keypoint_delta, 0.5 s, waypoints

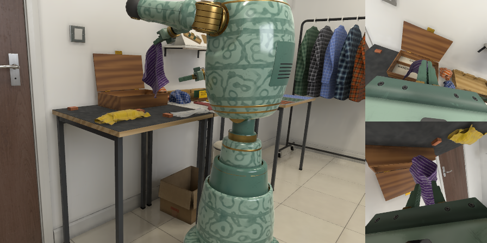R -3 117 1553, -96 26 2, -2 0 -100, 28. L -143 -72 1570, -68 42 60, 62 -12 78, 2. Base. Camera 1094, 1 22 98, 100 -4 0

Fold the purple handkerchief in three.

R500500500 L500500500503499504497500497 B500500500
